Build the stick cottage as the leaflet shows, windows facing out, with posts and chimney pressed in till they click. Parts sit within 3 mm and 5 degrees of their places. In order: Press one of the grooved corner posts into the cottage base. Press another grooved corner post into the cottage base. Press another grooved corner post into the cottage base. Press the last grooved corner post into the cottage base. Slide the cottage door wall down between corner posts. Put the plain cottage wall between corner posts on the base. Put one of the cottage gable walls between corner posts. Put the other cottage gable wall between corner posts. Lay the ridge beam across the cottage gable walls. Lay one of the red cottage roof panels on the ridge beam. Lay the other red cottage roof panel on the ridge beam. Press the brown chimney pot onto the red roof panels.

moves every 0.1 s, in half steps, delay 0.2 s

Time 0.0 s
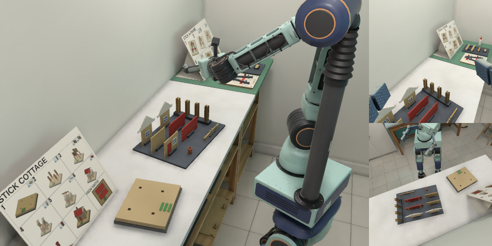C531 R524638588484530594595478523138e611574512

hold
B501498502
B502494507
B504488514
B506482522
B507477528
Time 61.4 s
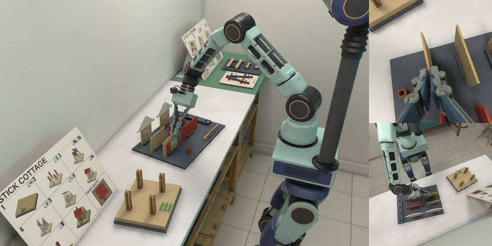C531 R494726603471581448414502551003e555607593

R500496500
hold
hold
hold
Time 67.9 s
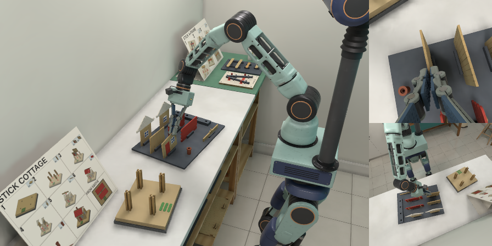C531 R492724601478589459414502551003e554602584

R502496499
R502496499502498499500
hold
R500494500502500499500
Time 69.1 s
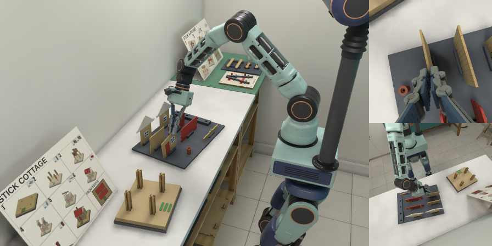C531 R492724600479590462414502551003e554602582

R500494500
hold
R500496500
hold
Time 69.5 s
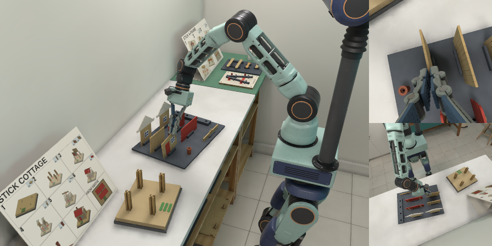C531 R492724600479590463414501551003e554601582

hold
R500496500500498500500
hold
R500496500502500499500
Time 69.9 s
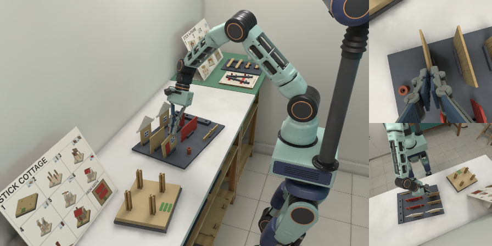C531 R492724600479591463414501551003e554601581

hold
hold
R500494500
hold
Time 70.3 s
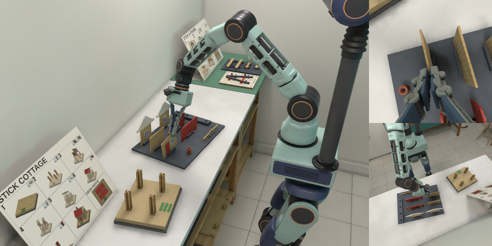C531 R492724600480591463414502551003e554601581

R502494499502500499500
R502496499
hold
R500496500
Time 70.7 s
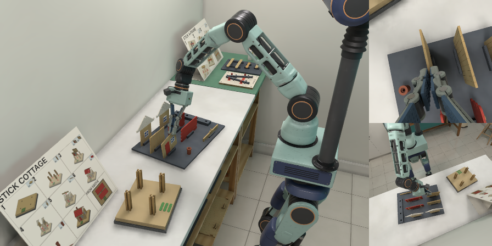C531 R492723600480591464414502551003e554601581

R500496500502498499500
hold
R500494500502500499500
R500494500
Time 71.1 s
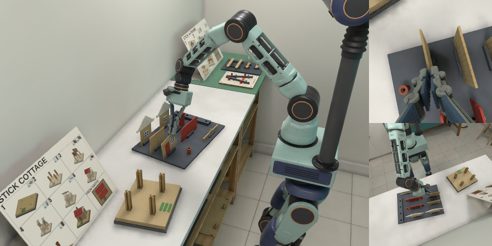C531 R492723600481592465414502551003e554601580

hold
R502496499502500499500
hold
R500494500
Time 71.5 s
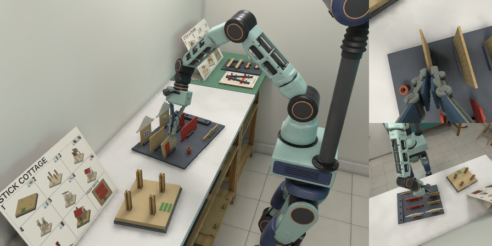C531 R492723600482592466414502551003e554601579

R500494500502500499500
hold
R501496497
hold
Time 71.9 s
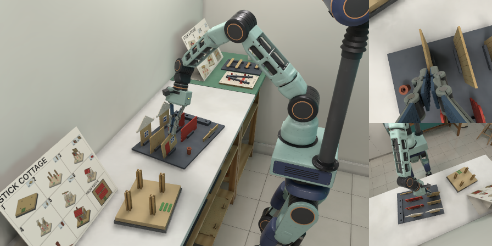C531 R492723600482592466414502551003e554600579

R499494498502500499500
hold
hold
R502496499502498499500
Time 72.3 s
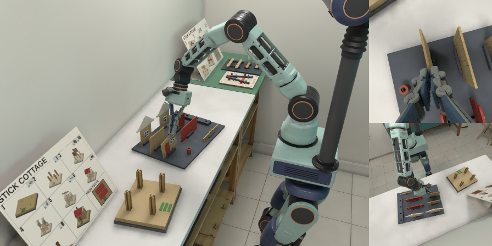C531 R492723599482593467414502551003e554600578

hold
hold
R500494500502500499500
hold
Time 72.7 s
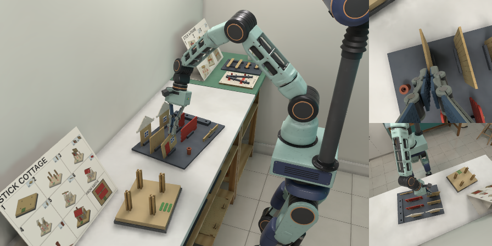C531 R492723599483593468414502551003e554600577

hold
R500496500
R499496498503500501500
hold
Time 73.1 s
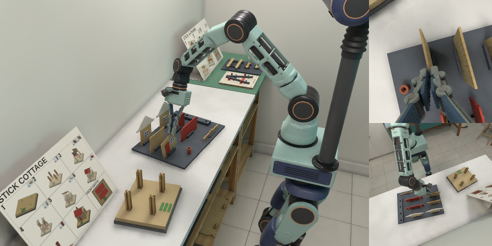C531 R492723599484594469414502551003e553600577

R500494500502500499500
hold
R502496499
R502496499502498499500
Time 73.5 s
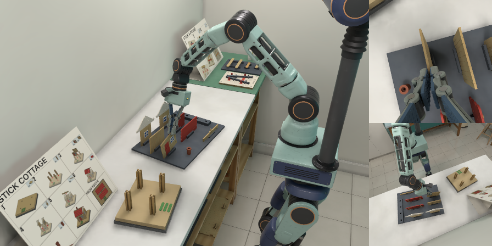C531 R491722599484594470414502551003e554600576

hold
R500494500502500499500
hold
R499496498
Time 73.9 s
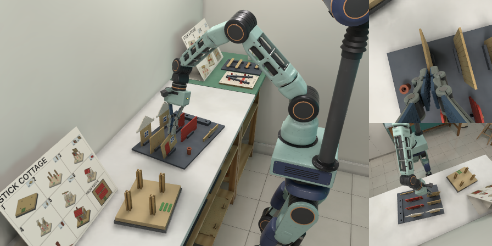C531 R491722599485594471414502551003e553600575

R499496498502500499500
hold
R500494500502500499500
hold
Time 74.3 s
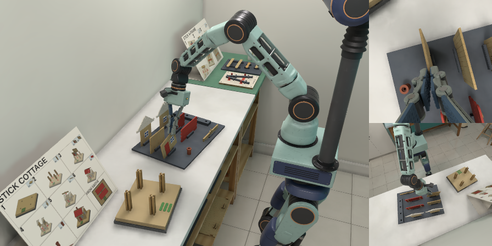C531 R491722598485595472414502551003e553600575

R500496500503498501500
R501496497
R501494497502500499500
R500494500502500499500
